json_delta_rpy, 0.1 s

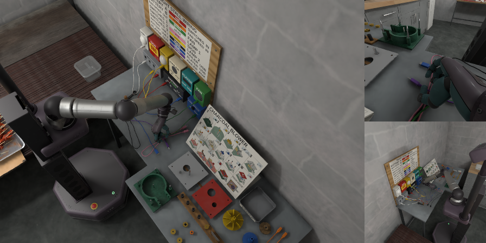R 456 -318 22, -1 -55 -83, -100 -6 5, 11, tips 17 28 106, 18 65 107, 7 44 74, -10 40 65, -21 39 59. Base. Camera 27 -1000 1634, 32 39 -87, 79 -61 1

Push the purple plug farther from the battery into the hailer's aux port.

{"arm": {"position": {"x": 0.6, "y": -6.0, "z": -5.3}, "grip": 0.07}}
